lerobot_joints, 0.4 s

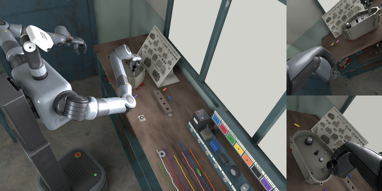R joints 57 22 -52 87 25 -84 63, 663 11 190, 0 0 -100, 100 -2 0, 25, tips 17 25 124, 25 67 125, 6 67 124, -14 43 56. L joints -31 103 10 123 70 -30 33, 500 400 173, 1 -1 -100, -98 17 -1, 22, tips 17 -27 124, 25 -66 124, 6 -66 125, -13 -40 66. Torso joints 687. Base. Camera -209 -885 1303, 49 45 -75, 71 -70 5
{"right_j1.pos": 56.6, "right_j2.pos": 22.1, "right_j3.pos": -52.2, "right_j4.pos": 86.6, "right_j5.pos": 25.5, "right_j6.pos": -84.1, "right_j7.pos": 62.9, "right_grip.pos": 27, "right_thumb_x.pos": 16.6, "right_thumb_y.pos": 25.0, "right_thumb_z.pos": 123.6, "right_index_x.pos": 25.3, "right_index_y.pos": 66.8, "right_index_z.pos": 125.0, "right_middle_x.pos": 5.6, "right_middle_y.pos": 67.3, "right_middle_z.pos": 124.4, "right_ring_x.pos": -13.6, "right_ring_y.pos": 43.3, "right_ring_z.pos": 56.1, "left_j1.pos": -31.5, "left_j2.pos": 103.1, "left_j3.pos": 9.6, "left_j4.pos": 122.6, "left_j5.pos": 69.8, "left_j6.pos": -30.3, "left_j7.pos": 32.6, "left_grip.pos": 23, "left_thumb_x.pos": 16.6, "left_thumb_y.pos": -27.3, "left_thumb_z.pos": 124.0, "left_index_x.pos": 25.3, "left_index_y.pos": -66.4, "left_index_z.pos": 124.2, "left_middle_x.pos": 5.6, "left_middle_y.pos": -65.9, "left_middle_z.pos": 124.8, "left_ring_x.pos": -13.1, "left_ring_y.pos": -40.5, "left_ring_z.pos": 66.4, "t1.pos": 687.4, "forward.pos": 0.0, "left.pos": 0.0, "turn_left.pos": 0.0}

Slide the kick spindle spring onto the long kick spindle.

{"right_j1.pos": 53.5, "right_j2.pos": 21.0, "right_j3.pos": -54.6, "right_j4.pos": 83.7, "right_j5.pos": 22.5, "right_j6.pos": -79.5, "right_j7.pos": 64.0, "right_grip.pos": 11, "right_thumb_x.pos": 17.9, "right_thumb_y.pos": 38.9, "right_thumb_z.pos": 120.5, "right_index_x.pos": 24.3, "right_index_y.pos": 58.9, "right_index_z.pos": 123.0, "right_middle_x.pos": 5.6, "right_middle_y.pos": 61.5, "right_middle_z.pos": 122.3, "right_ring_x.pos": -13.4, "right_ring_y.pos": 43.4, "right_ring_z.pos": 56.1, "left_j1.pos": -31.6, "left_j2.pos": 103.0, "left_j3.pos": 9.8, "left_j4.pos": 122.7, "left_j5.pos": 69.8, "left_j6.pos": -30.5, "left_j7.pos": 32.5, "left_grip.pos": 24, "left_thumb_x.pos": 17.2, "left_thumb_y.pos": -26.7, "left_thumb_z.pos": 123.4, "left_index_x.pos": 25.6, "left_index_y.pos": -66.7, "left_index_z.pos": 123.9, "left_middle_x.pos": 5.6, "left_middle_y.pos": -65.8, "left_middle_z.pos": 124.4, "left_ring_x.pos": -13.3, "left_ring_y.pos": -40.4, "left_ring_z.pos": 65.8, "t1.pos": 687.4, "forward.pos": 0.1, "left.pos": 0.0, "turn_left.pos": 0.0}
